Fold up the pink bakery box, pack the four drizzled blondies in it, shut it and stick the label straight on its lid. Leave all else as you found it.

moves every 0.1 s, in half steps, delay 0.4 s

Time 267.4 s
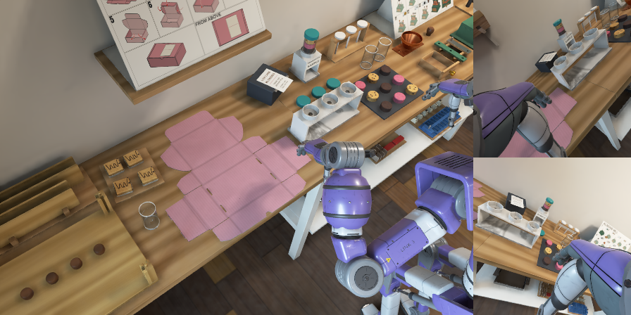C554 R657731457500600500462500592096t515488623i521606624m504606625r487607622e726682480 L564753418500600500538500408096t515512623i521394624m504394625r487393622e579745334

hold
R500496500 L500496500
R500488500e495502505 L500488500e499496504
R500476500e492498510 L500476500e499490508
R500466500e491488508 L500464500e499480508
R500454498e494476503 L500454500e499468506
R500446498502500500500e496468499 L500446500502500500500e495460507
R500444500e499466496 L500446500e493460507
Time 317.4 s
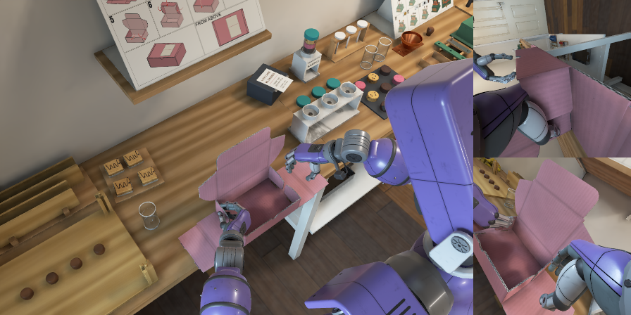C554 R553760416492600500410493542044t515518624i521576625m504576625r488577621e648734389 L496776391446544572418491444000t514465624i521453625m503454624r488454621e500729273

R564542498496456535500e571488469
R564546501492470547500e566504449 Li497527484m502508496r500501500
R558542503492480544500
R542530504495488534500
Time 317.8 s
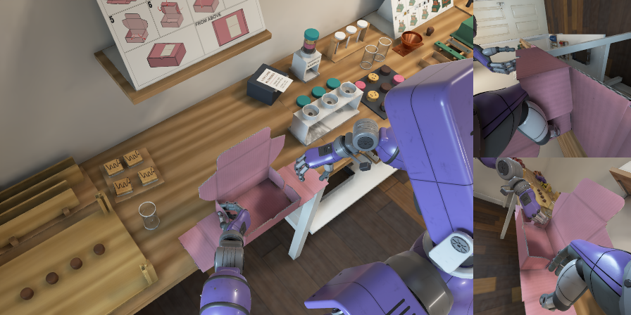C554 R563764415494600499400494496044t515518624i521576625m504576625r488577621e658724395 L496776390446544572418491444000t514465624i521453625m503454624r488454621e500729273

R520518500497494518500
R506506499
hold
hold
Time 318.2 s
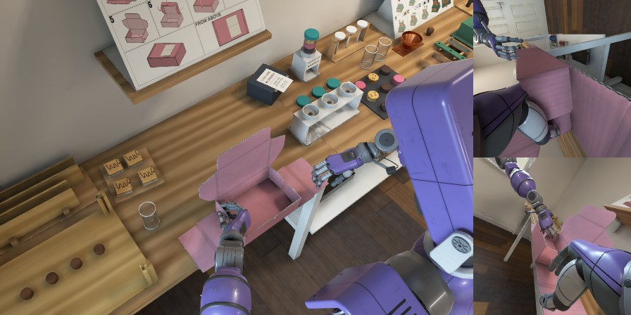C554 R575772415466593491409464477044t515518624i521576625m504576625r488577621e670724387 L496776391446544572418491444000t514465624i521453625m503454624r488454621e500729273

R504528511498508513500
R507556520495518526500
R501562526495520526500
R488542529497514520500
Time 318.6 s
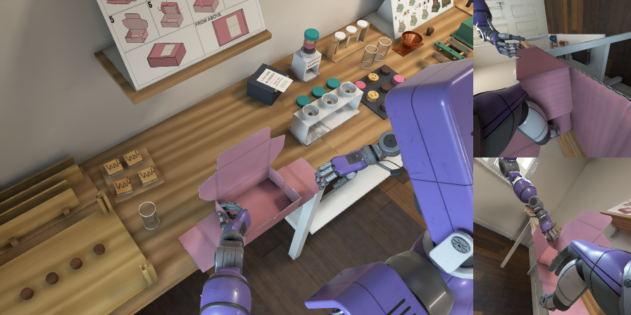C554 R577774415461592489412460476044t515518624i521576625m504576625r488577621e671726384 L496776390446544572418491444000t514465624i521453625m503454624r488454621e500729273

R476520529497508510500
R469494524
R476466515
R485446504501500498500
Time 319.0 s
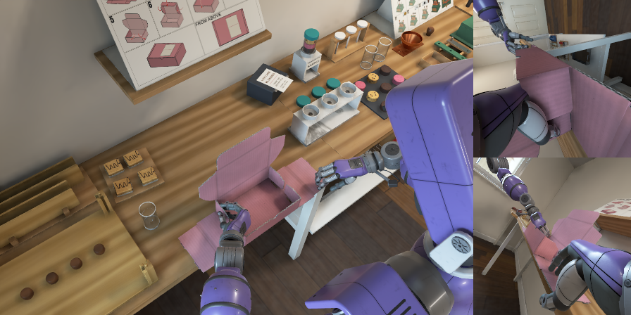C554 R577783419446584492417445487044t515518624i521576625m504576625r488577621e667733377 L496776390446544572418491444000t514465624i521453625m503454624r488454621e500729273

R480432493502496497500
R472430487502494494500e521470528
R463432482500492493500
R457436480500490490500
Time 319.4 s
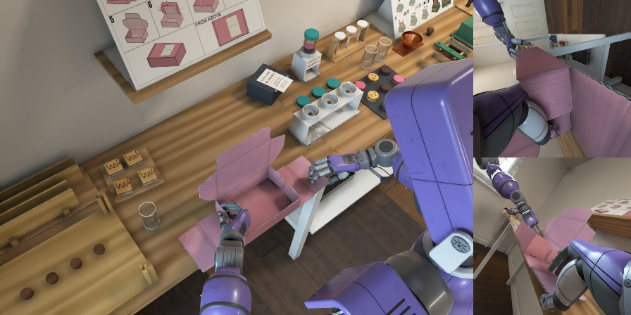C554 R572780423444582492419443489044t515517624i521576625m504576625r488577621e662735379 L496776390446544572418491444000t514465624i521453625m503454624r488454621e500729273

R452442477501488488500
R446448472503486490500
R442456467503484490500t501503500
R438464463503484490500
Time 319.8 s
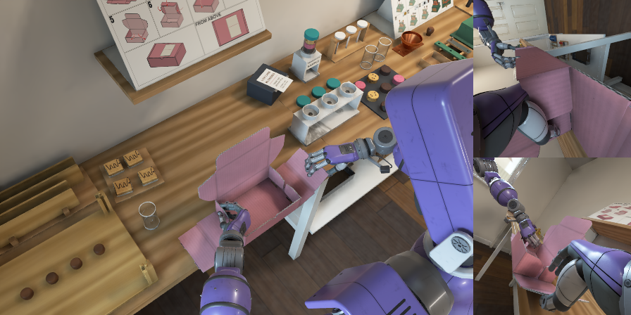C554 R566765420448585491417447484046t515516624i521576625m504576625r488577621e666729384 L496776390446543572418491444000t514465624i521453625m503454624r488454621e500729273

R436474462503484490500
R435480461504482488500t500503500
R444490468503486490500
R453496472502490494500
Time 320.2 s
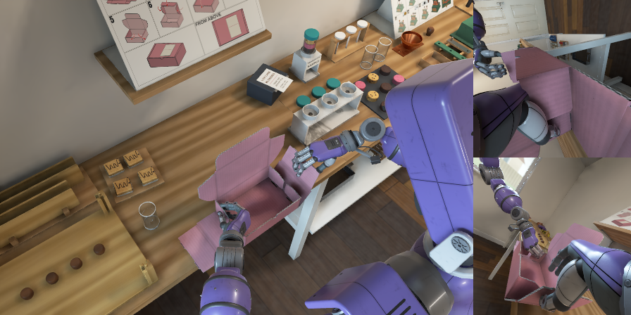C554 R555755413457589487414455474046t515516624i521576625m504576625r488577621e660725392 L496776390446543572418491444000t514465624i521453625m503454624r488454621e500729273

R465502476
R473502480
R482502487t499503500
R494498498
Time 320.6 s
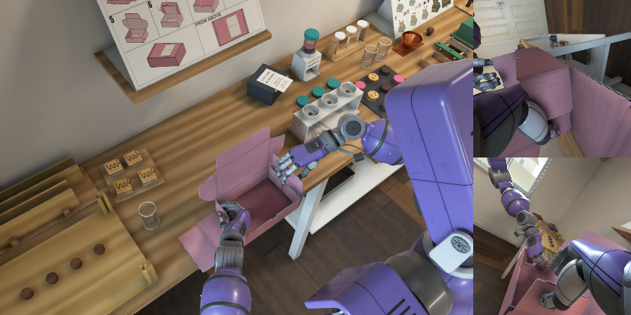C554 R543751406466593485415463464044t516517624i521576625m504576625r488577621e647725398 L496776390446544572418491444000t514465624i521453625m503454624r488454621e500729273

R522482514499506504500
R549464532497512508500t500505500
R577466548494514511500t501504500
R593480563495516514500
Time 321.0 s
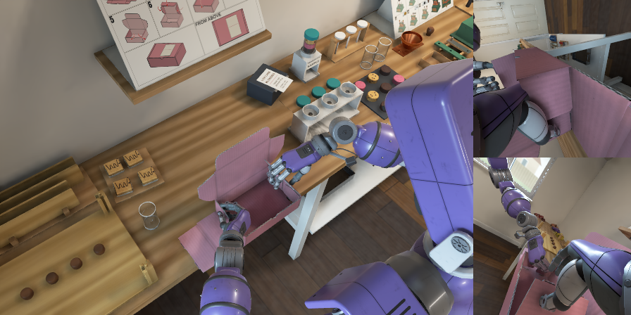C554 R538751402466593485415463462046t515516625i521576625m504576625r488577621e642726398 L496776390446543572418491444000t514465624i521453625m503454624r488454621e500729273

R601496571495516514500
R605510574495516514500t500499500
R597530571496514515500t500498499
R591550566497514518500t500497499
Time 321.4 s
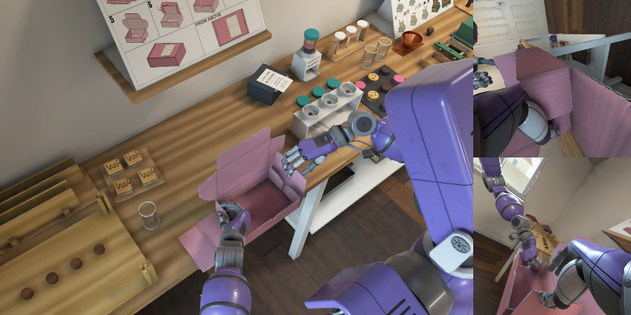C554 R550745410459590486415457470042t515519625i521576625m504576625r488577621e653724398 L496776391446544572418491444000t514465624i521453625m503454624r488454621e500729273

R577576558497512518500t500498500
R557594543496510519500e485540466
R526590522496508515500 Lr500502499
R505572506497506510500
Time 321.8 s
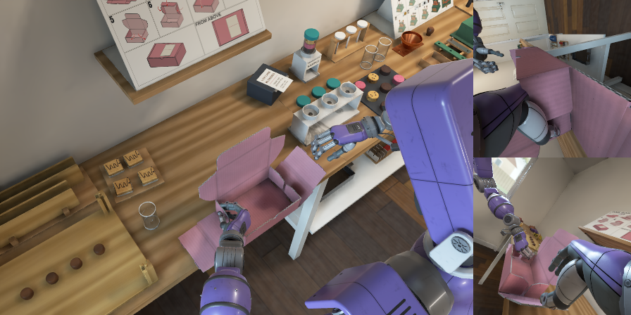C554 R571748425448584489418446481043t515519624i521576625m504576625r488577621e669721391 L496776391446544572418491444000t514465624i521453625m503454624r488454621e500729273

R496542499499504504500
hold
hold
hold
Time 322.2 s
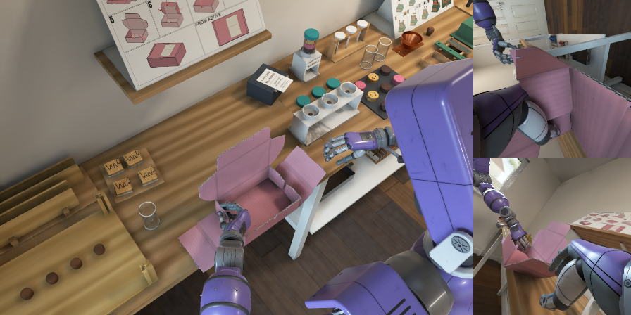C554 R581765432436576491424436489044t515517624i521576625m504576625r488577621e668729383 L496776391446544572418491444000t514465624i521453625m503454624r488454621e500729273

R477512488500498503500
R455518473500496507500
R444500465
R448470466499498502500
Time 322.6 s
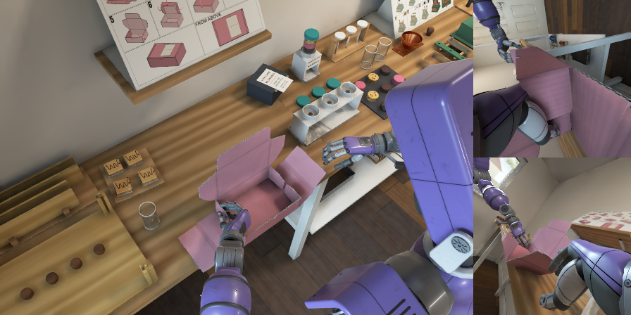C554 R581768432435576491425435490044t515517624i521576625m504576625r488577621e665731381 L496776391446544572418491444000t514465624i521453625m503454624r488454621e500729273

R448456463498492503500
R447458467499486504500e486498515
R442464467499482504500e476498522
R439470464499480504500
